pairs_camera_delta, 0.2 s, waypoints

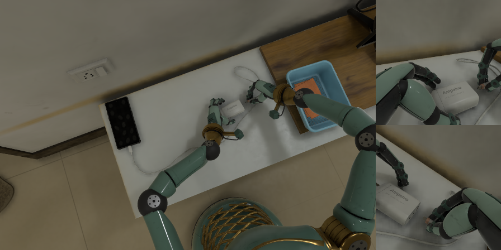R 212 -88 935, -30 37 88, -47 -86 20, 1, tips 13 31 105, 19 45 105, 3 45 106. L 130 -45 923, 60 -15 79, 47 86 -19, 63, tips 13 -2 105, 17 -77 105, 3 -77 105. Camera 917, -1 -22 -98

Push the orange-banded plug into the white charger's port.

R: position x=+0 y=+0 z=+0 grip=-1 thumb thumb_x=+1 thumb_y=+21 thumb_z=-9 index index_x=-2 index_y=-15 index_z=-7 middle middle_x=+0 middle_y=-8 middle_z=-4 | L: position x=+0 y=+1 z=+7 rotation rx=+0.0 ry=-0.1 rz=+0.0 grip=+1 thumb thumb_x=+0 thumb_y=+0 thumb_z=+0 index index_x=+1 index_y=+0 index_z=+0 middle middle_x=+0 middle_y=+0 middle_z=+0
